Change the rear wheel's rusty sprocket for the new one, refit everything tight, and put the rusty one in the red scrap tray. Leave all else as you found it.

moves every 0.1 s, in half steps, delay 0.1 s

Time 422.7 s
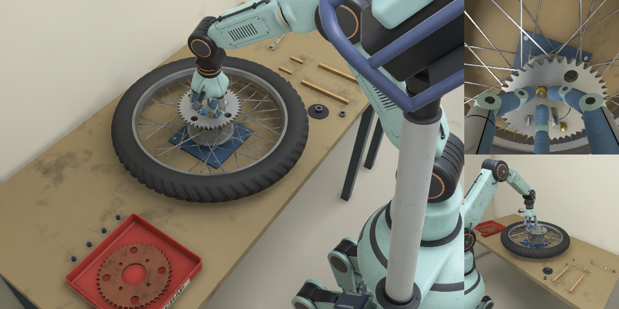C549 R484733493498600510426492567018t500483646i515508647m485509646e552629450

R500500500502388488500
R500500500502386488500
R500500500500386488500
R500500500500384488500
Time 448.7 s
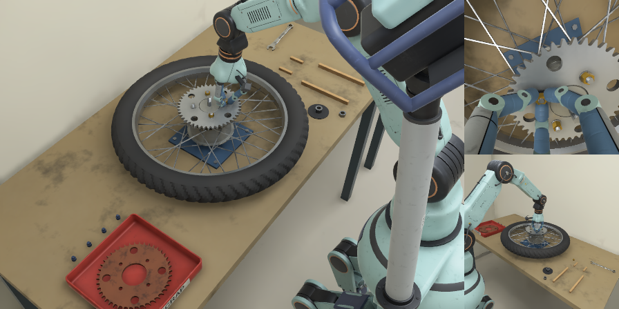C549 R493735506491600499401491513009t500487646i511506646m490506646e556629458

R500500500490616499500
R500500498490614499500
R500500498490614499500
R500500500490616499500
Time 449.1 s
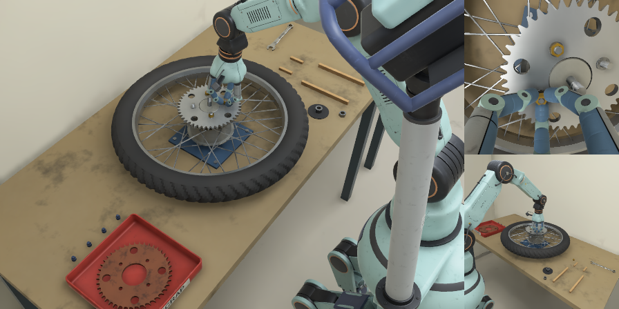C549 R494735506491600499446496584009t500487646i511506646m490506646e556629458

R500500498490616499500
R500500498490614501500i490496494m507493495
R498500500490614501500
R498500500488614500500
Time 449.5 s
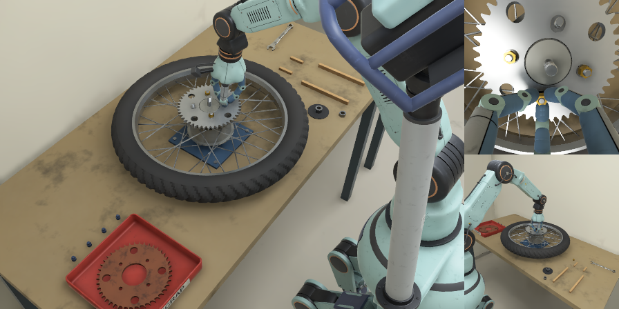C549 R494735506491600499530504595009t500487646i511506646m490507646e556629458

R500500498488614500500
R500498498490616499500
R498498498490616499500
R498500500490614499500
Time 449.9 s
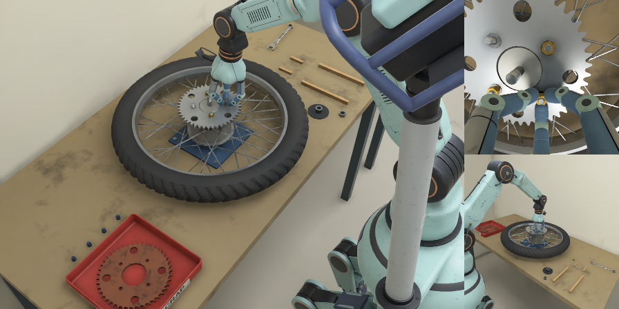C549 R494735506491600498592509539009t500487646i510506646m490506646e556629458

R498500500490614499500
R498498498492590501500
R498498500496544501500
R498500500
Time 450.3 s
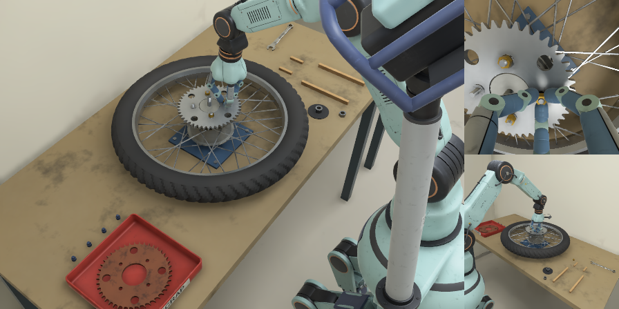C549 R494735506491600498592508461009t500487646i510506646m490506646e556629458

hold
hold
R498498500t500503499i495497498m504497498
R498496500t500501500i499500500m501500500
R498486500t500498500i502501500m498501500
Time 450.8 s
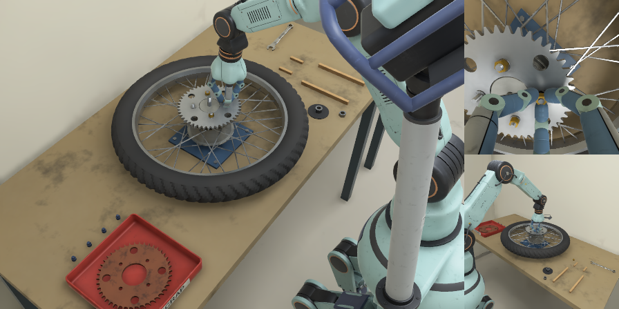C549 R494735506491600498590507456009t500487646i511507646m489506646e556630458

R498480500502492502500t500497500i502501500m497501500
R500484500506452501500
R500494500508408501500i502501500m498501500
R500500500510388499500t500499500i502501500
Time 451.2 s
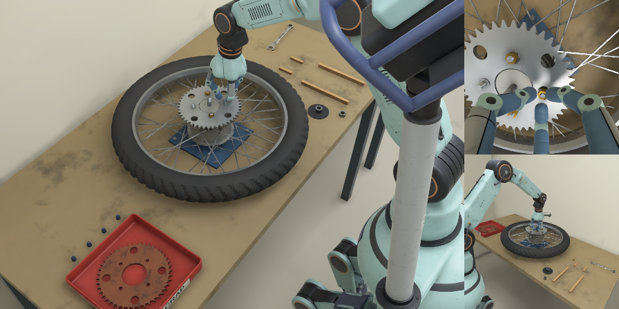C549 R493732506490600499598509480015t500484646i513508646m487507646e557628457

R500502500510386501500t500499500i502501500m499501500
R500500500510386501500
R502500500510386501500
R500500500510386501500t500499500m499501500
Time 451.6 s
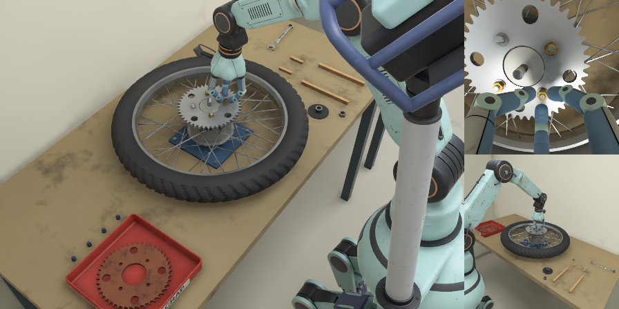C549 R493732506491600499578508562018t500483646i514509646m486508646e557629457

R500500500510386501500
R500500500510384501500
R500500500510386501500
R500500500512384500500
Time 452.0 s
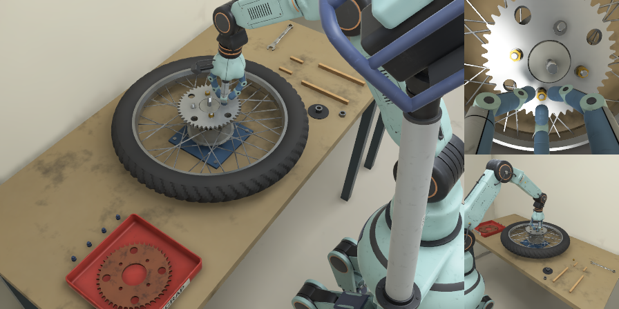C549 R493732506491600498503502600019t500482646i515509646m485509646e557629457

R500500500512384500500
R500500500510386501500
R500500500510386501500
R500500500510386501500
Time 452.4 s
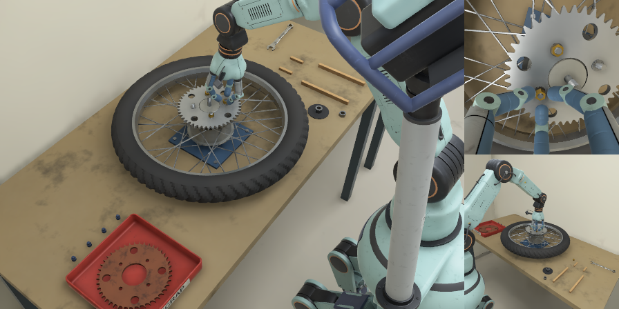C549 R493732506490600499425494566019t500482646i515509646m485509646e557628457

R500500500510386501500
R500502500510384501500
R500500500510386501500
R500500500512386500500
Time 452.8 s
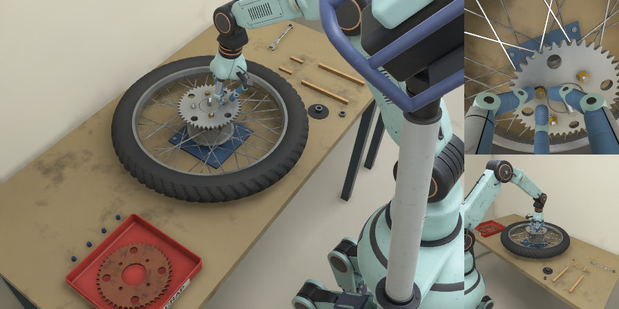C549 R493733506490600498402490485019t500482646i515509646m485509646e557628457

R500500500512386500500
R500500500510386501500
R500500500510384501500
R500500500512386500500
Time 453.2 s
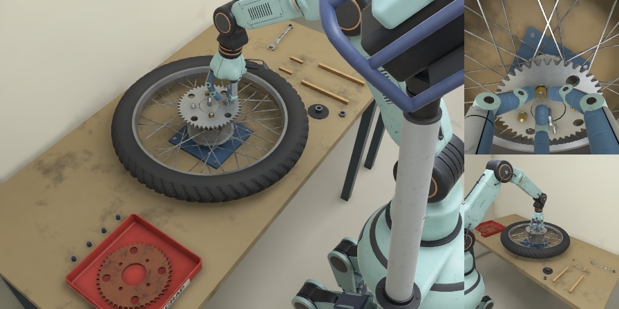C549 R493732506490600498448494415019t500482646i515509646m485509646e557628457

R500502500510394501500
R500508500506434499500
R500516500502476500500
R500514500
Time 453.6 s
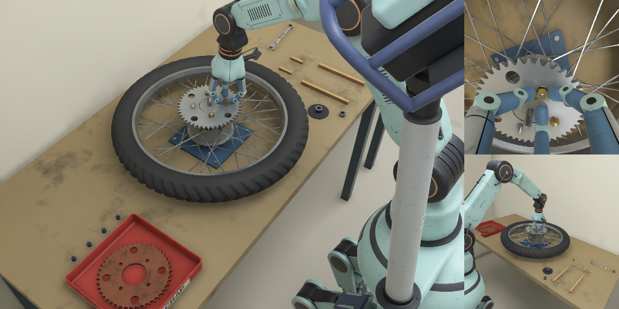C549 R493734506491600498507499400019t500482646i515509646m485509646e557629458

R500508500
R500504500
hold
Ri501500501
hold
Rt500504501i497498501m503498501
Rt500504500
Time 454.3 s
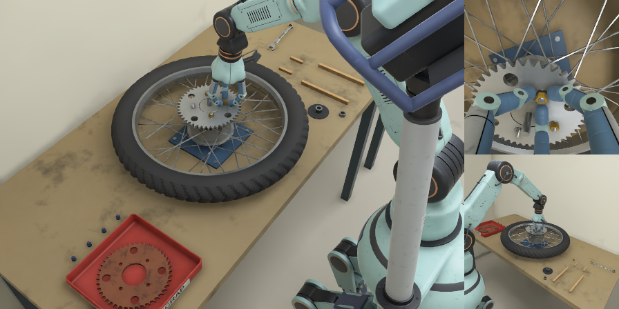C549 R493735506491600498507499400019t500482646i514509646m485509646e556629458

Rt500505500i496498500m504498500
Rt500505500i496497500m505497500
Rt500501500i500499500m505497500
Rm502498500
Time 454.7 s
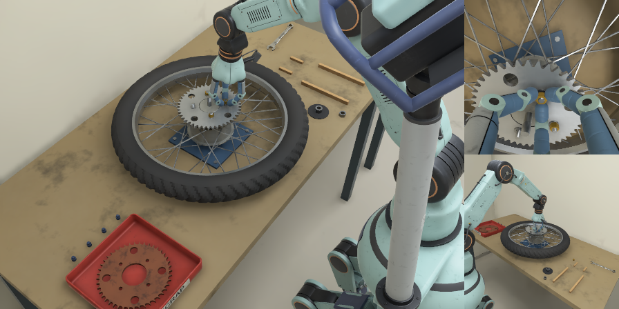C549 R494735506491600498507499400011t500486647i511507647m488507647e556629458

Rt500505498i495497498m504497497
Rt500508496i491495495m508495494
R500502500500508500500t500509496i489494494m509495494
R500502500496548501500
R500500500492590499500
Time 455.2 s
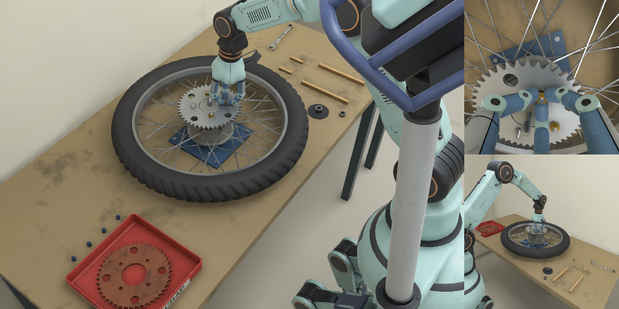C549 R494735506491600499505499400009t500488647i511506646m490506647e556629458

R500500500490610499500
R500502500490614499500m509494495
R500502500488616500500
R500502500488616500500
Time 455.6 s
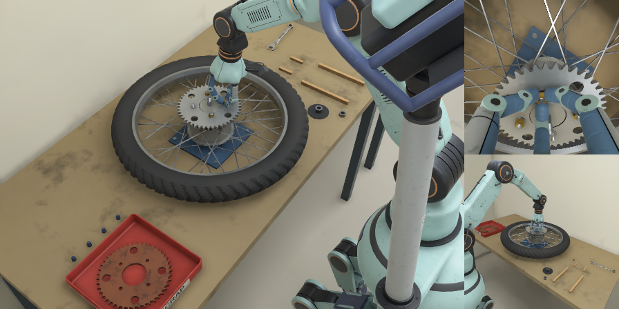C549 R494735506491600499435493424008t500488646i511506646m490506646e556629458

R500502498490616499500
R500502498490614499500
R498502498488614502500
R498502500488616502500
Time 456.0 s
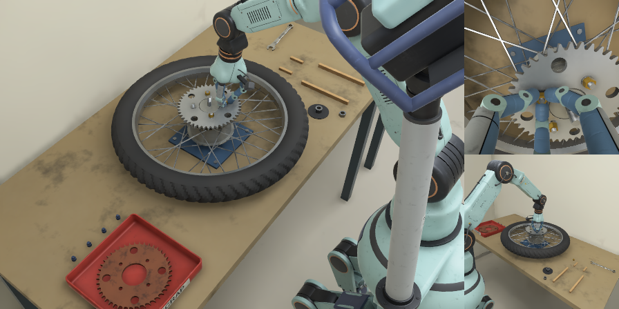C549 R494735506491600499400491501008t500488646i511506647m490507647e556629458

R498502500488616500500
R498502498490614499500
R498502498490616499500
R498502500490614501500
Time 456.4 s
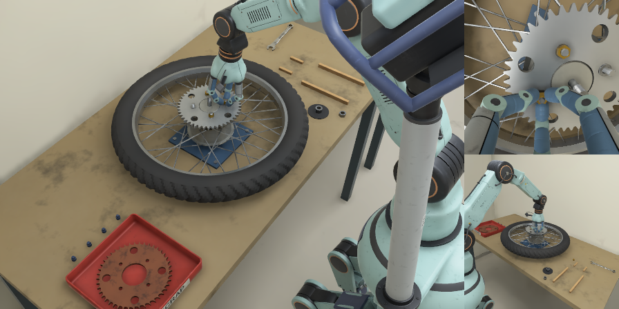C549 R494735506491600499437495578008t500488646i511506647m490507647e556629458

R498502500488614502500
R498502500488616502500
R498502500490616499500
R498502498490614499500
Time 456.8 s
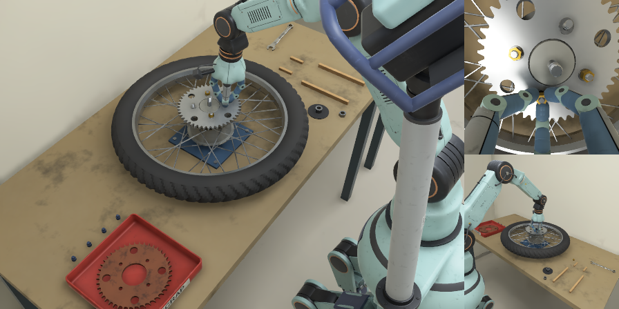C549 R494735506491600498519503598008t500488647i511506647m491507646e556629458

R498502498490614499500i489496494m506492495
R498502500490614499500
R498502500490616501500
R498502500490616501500
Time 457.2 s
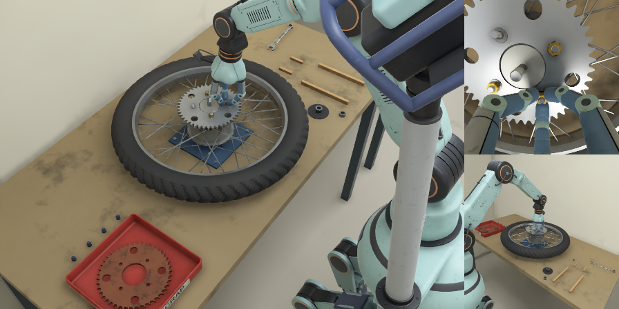C549 R494736506491600499587508549008t500488647i511506646m490507646e556630458

R498500500488614500500
R498502500490606499500
R498502500494566501500
R498500498498522500500
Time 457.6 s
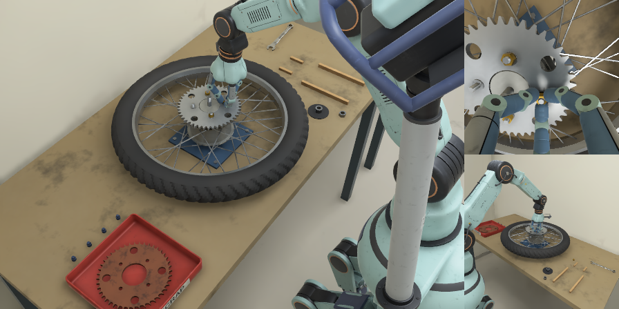C549 R494736506491600499594508466008t500488647i510506646m489506646e556630458

hold
R498500500500500500500
Rt500506497i492497497m507495497
Rt500502499i497499499m502498499
R498498500t500499500i501500500m499500500
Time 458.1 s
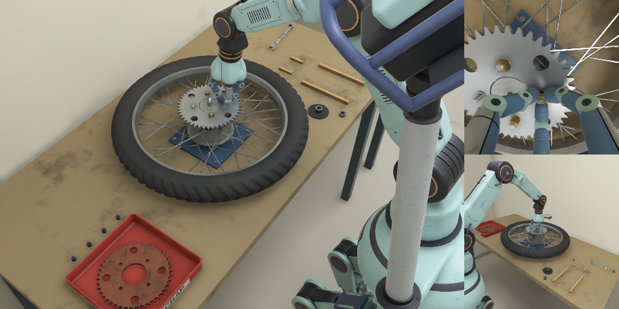C549 R494735506491600499590508456009t500488647i510506646m489506646e556630458

R500488500t500497500i503501500m497501500
R500480500500492500500t500496500i503501500m497502500
R500486500504452501500
R500496500508408501500t500497500
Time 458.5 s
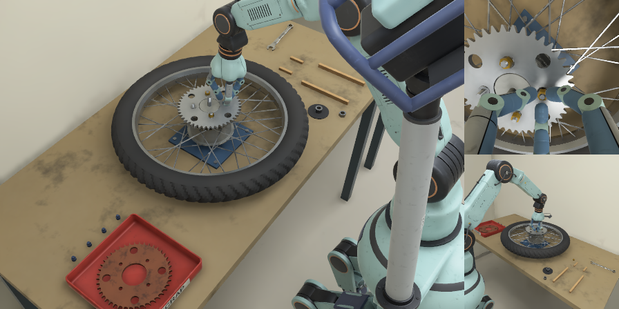C549 R493733506491600499593508463015t500484647i513507646m487508646e557629457

R500500500510388501500i501501500
R500500500510386501500i501501500m499500500
R500500500510386501500
R500500500510388501500
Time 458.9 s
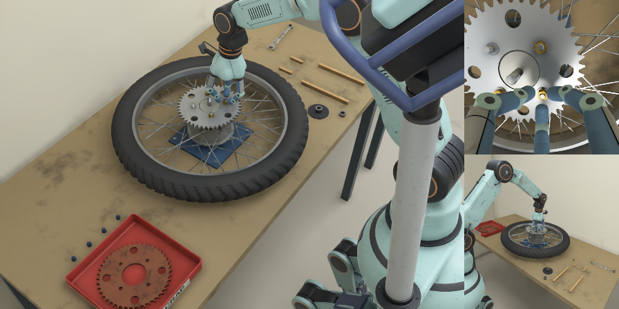C549 R493733506491600498589509544018t500482647i514508646m485509647e557629457

R500500500512384500500
R500500500510386501500
R500500500510386501500
R500500500510384501500
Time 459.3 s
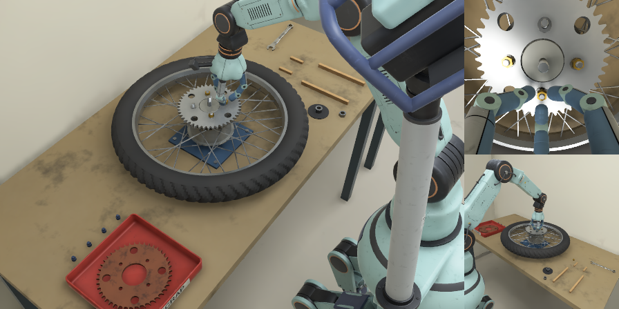C549 R493733506491600499524504597019t500482647i515508646m485508647e557629457

R500500500510384501500
R500500500510386501500
R500500500510386501500
R500500500510386501500
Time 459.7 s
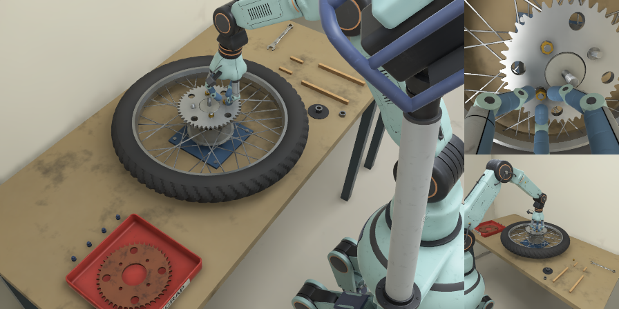C549 R493733506491600499442496581019t500482647i515508646m485508647e557629457

R500500500510384501500
R500500500510386501500
R500500500510388501500
R500500500512386500500
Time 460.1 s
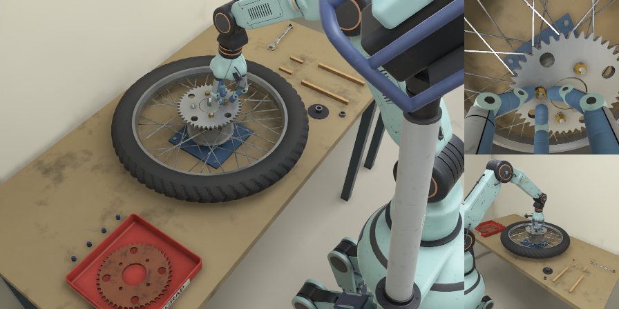C549 R493733506491600498401491507019t500482647i515508646m485508647e557629457

R500500500512384500500
R500500500510386501500
R500500500510386501500
R500500500510384501500
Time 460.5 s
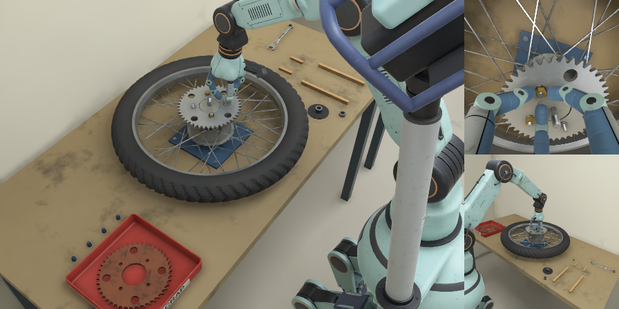C549 R493733506491600499431492428019t500482647i515508646m485508647e557629457

R500500500510386501500
R500502500510394501500
R500510500506434501500
R500516500502476500500
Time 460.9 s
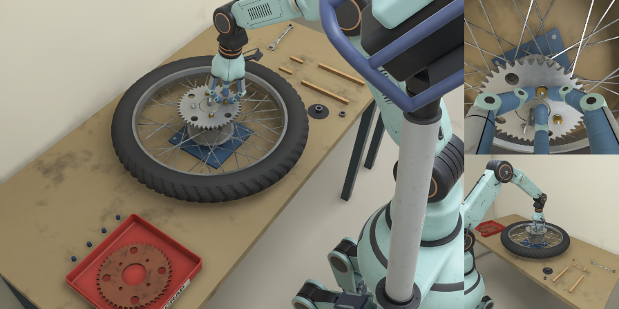C549 R493733506491600498503499400019t500482647i515508646m485508647e557629457

R500514500
R500508500
R500504500
hold
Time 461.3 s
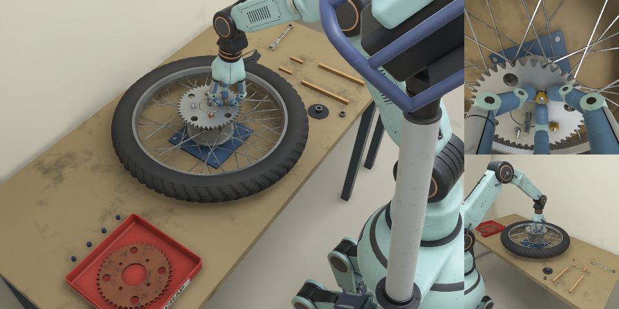C549 R494735506491600498508499400019t500482647i514508646m485508647e556630458

Ri501501501
hold
Rt500505500i497498501m504498500
hold
Rt500505500m504498500
Rt500503500i496498500m505497500
Rt500500499i501500500m505497500
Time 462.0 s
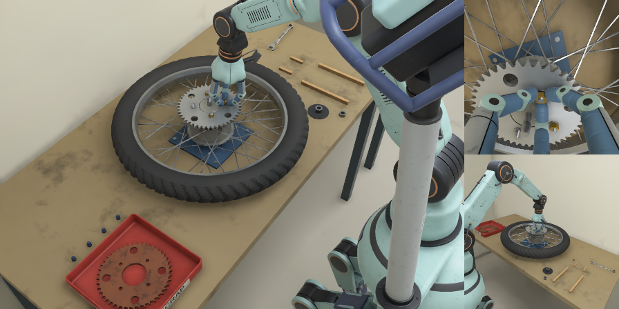C549 R494735506491600498508499400012t500486647i512507646m488507647e556630458

Rt500504498i497498498m504498498
Rt500507497i493496496m507496495
Rt500509496i490495495m509495493
R500502500500508500500
R500502500496548501500
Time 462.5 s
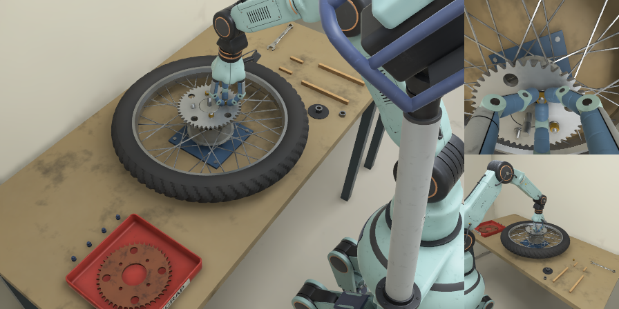C549 R493735506491600498508499400009t500488646i511506646m490506646e556630458

R500502500492592501500m509494495
R500502500490610499500m508494495
R500502500488614500500
R500502498488614500500
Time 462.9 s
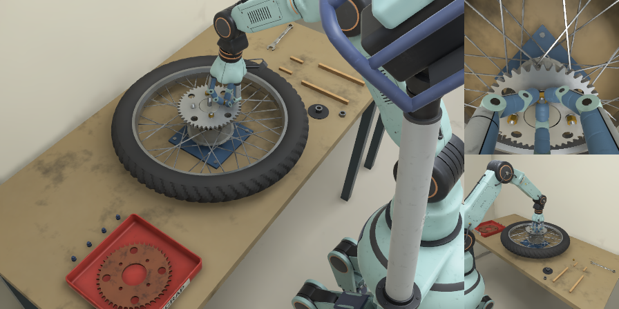C549 R494735506490600499452495412008t500488646i511506646m490507646e556629458

R500502498488616500500
R498502498488616500500
R498502498490614499500
R498502498490614499500
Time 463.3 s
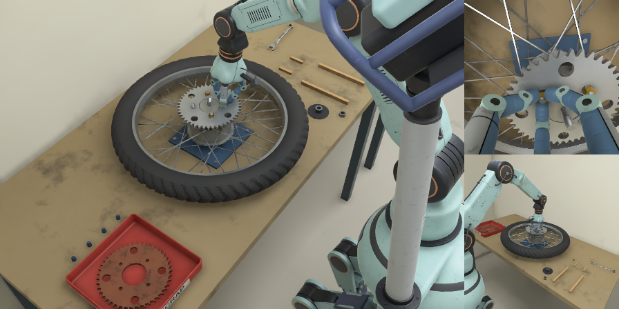C549 R494735506491600499402491480008t500488646i511506646m490507646e556629458

R498502498488616500500
R498502500488616502500
R498502500490614501500t500506498i490495495m508493495
R498502498490616499500
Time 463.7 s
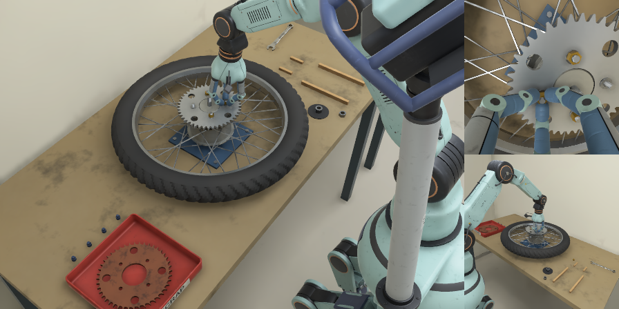C549 R494735506491600499422494562008t500489646i511506646m490507646e556630458

R498502500488616500500
R498502500490614501500
R498502500490616501500
R498502500490614499500
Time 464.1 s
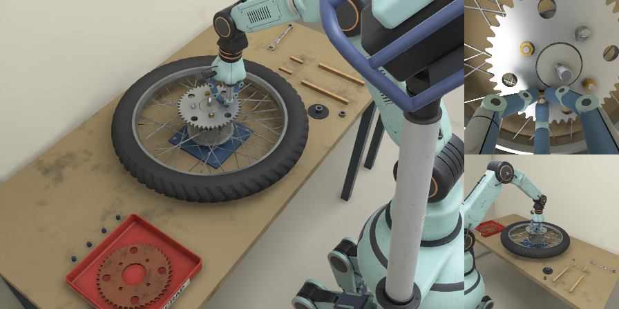C549 R494735506491600499498501600008t500488647i511506646m490507646e556629458

R498502500490614499500
R498502500490614501500
R498502500490614501500
R498502500490614499500
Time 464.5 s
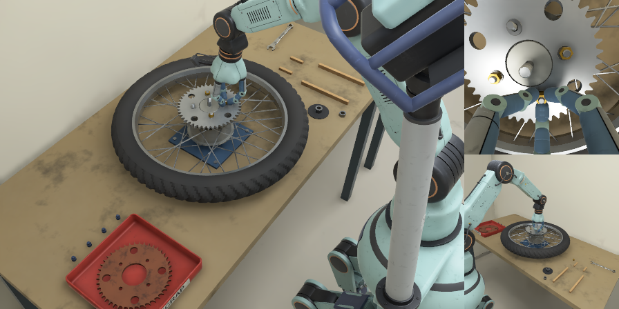C549 R494736506491600499575508566008t500488647i511506646m490507646e556629458

R498502500488614500500
R498502500488616500500
R498502500490608499500i489498494m507493495
R498502500494566501500
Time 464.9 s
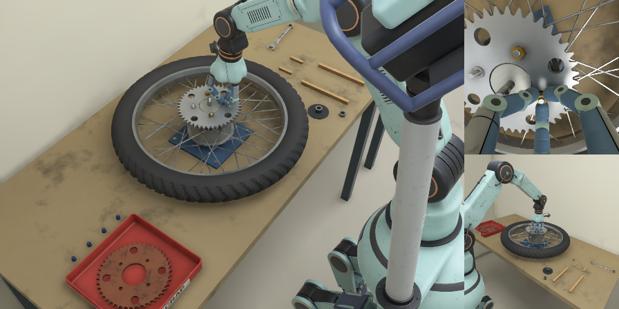C549 R494735506491600498598509485008t500488647i511504646m490507646e556630458

R498502500498524500500
Rt501507496i490497495m507492495
hold
Rt500505498i492498497m506494497
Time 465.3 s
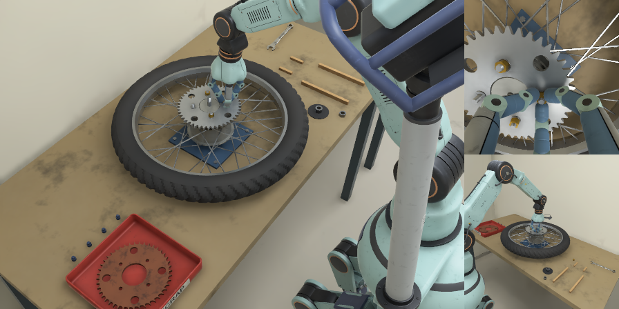C549 R494736506491600499590508456008t500488647i510506645m489506646e556630458

Rt500502499i497499499m502498499
R498498498t500499500i501501500m499501500
R500490500t500497500i503502500m497502500
R500482500502492500500t500496500i503502500m497502500
R500484500504452501500
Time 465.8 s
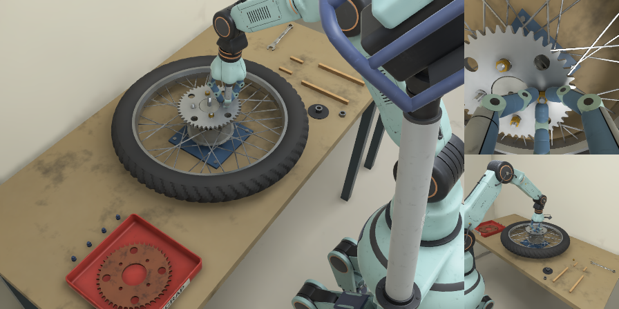C549 R493735506491600498590508456012t500487647i513507646m488507646e557629458

R500494500508408501500t500497500i501500500
R500500502510388501500i501500500
R500500500510386501500i501500501m499500500
R500500500510386501500
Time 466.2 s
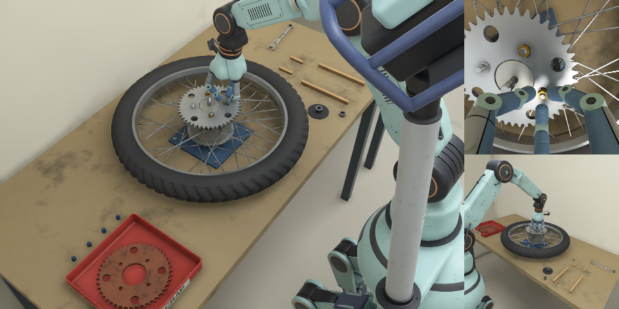C549 R493733506490600499599510513018t500483647i514508646m486509646e557629457

R500500500510386501500
R500500500510386501500
R500500500510386501500
R500500500510386501500
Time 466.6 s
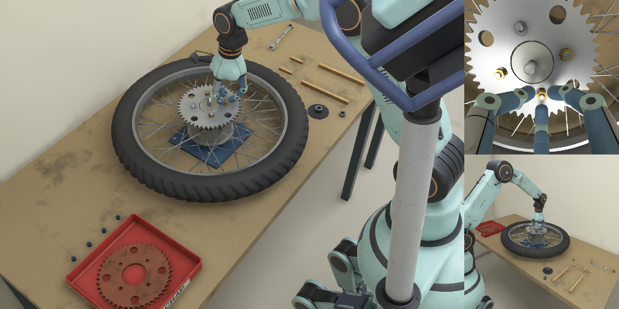C549 R493733506491600498554506584019t500482647i515508647m485509646e557629457

R500500500510386501500
R500500500510386501500
R500500500510386501500
R500500500510386501500
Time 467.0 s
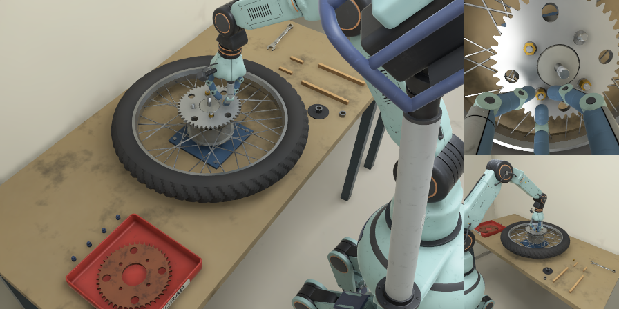C549 R493733506491600498470499596019t500482647i515508647m485509646e557629457

R500500500510386501500
R500500500510386501500
R500500500510384501500
R500500500510386501500
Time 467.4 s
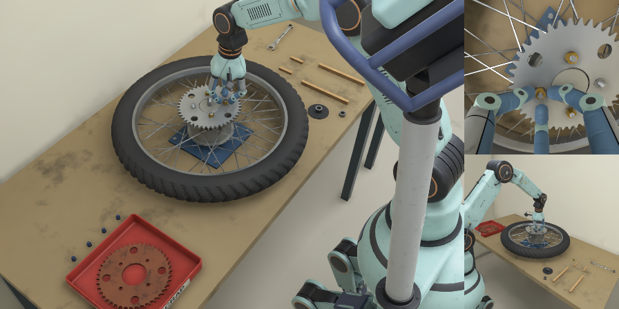C549 R493733506491600498408492538019t500482647i515508647m485509646e557629457

R500500500510386501500
R500500500510386501500
R500500500512386502500
R500500500512384502500
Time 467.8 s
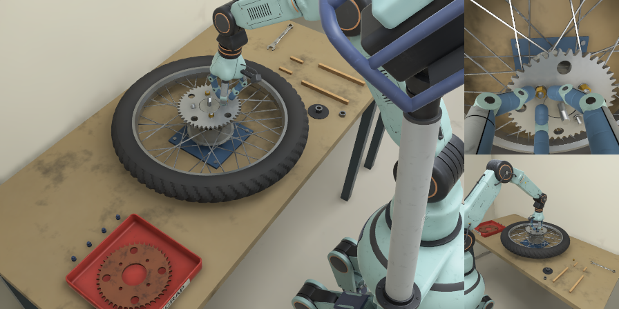C549 R493733506491600498411491455019t500482647i515508647m485509646e557629457

R500500500510386501500
R500502500510386499500
R500502500510396501500
R500508500506434501500
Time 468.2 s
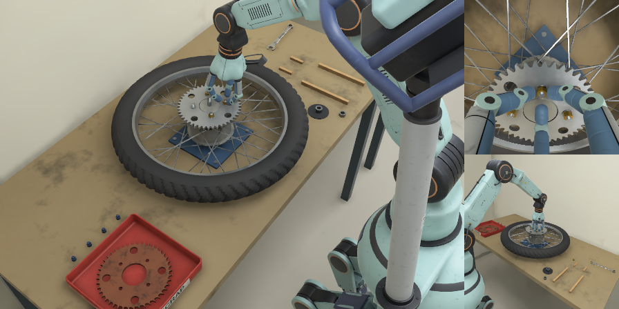C549 R493733506491600498478496403019t500482647i515508647m485509646e557629457

R500514500502476500500
R500514500
R500510500
Ri500501500
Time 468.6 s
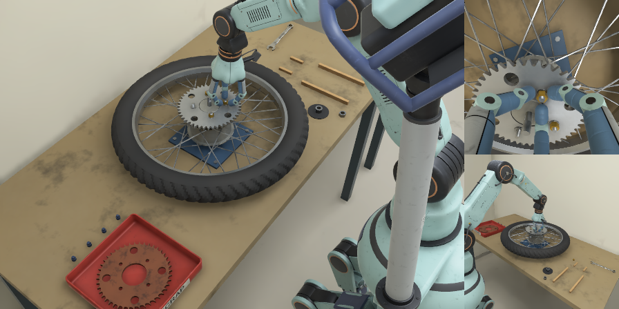C549 R493735506491600498508499400019t500482647i515508647m485509646e556630458

hold
Ri501501501
hold
Rt500505500i497499501m504498500
hold
R498504500t500505500i497498500m504498500
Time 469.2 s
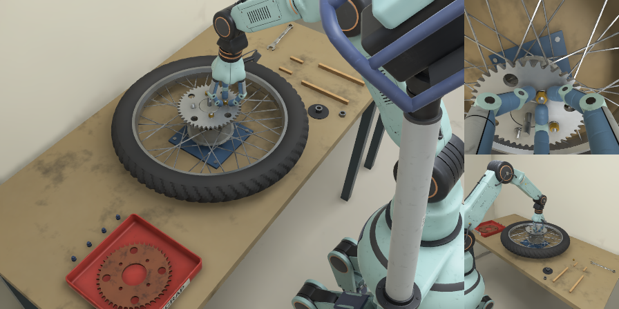C549 R494735506491600498508499400017t500483647i514508646m486508646e556630458

Rt500505500i496498500m504498500
Rt500500499i501500500m504497500
Rt500503498i497498498m503498498
Rt500506496i493496496m507496495
Rt500509496i490495495m509495494
